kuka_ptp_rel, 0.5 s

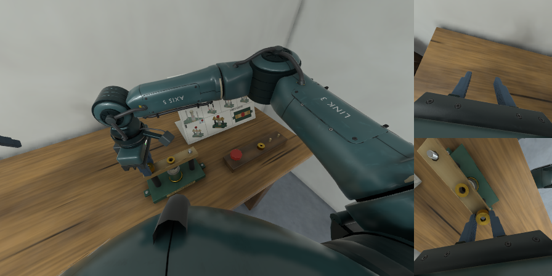R joints 98 -4 -97 89 -82 82 6, 360 117 140, 0 2 -100, -100 5 0, 28. L joints 128 95 -119 114 -112 71 42, 449 497 206, 55 19 -81, 34 -94 1, 50. Torso joints 367. Base. Head -11 46. Camera 108 -14 496, 68 -13 -72, -18 -98 0

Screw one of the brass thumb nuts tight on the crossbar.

R: PTP_REL {A1 2.11, A2 -0.45, A3 -2.13, A4 -0.26, A5 2.35, A6 -2.24, A7 59.38}
R: GRIP(0.0)
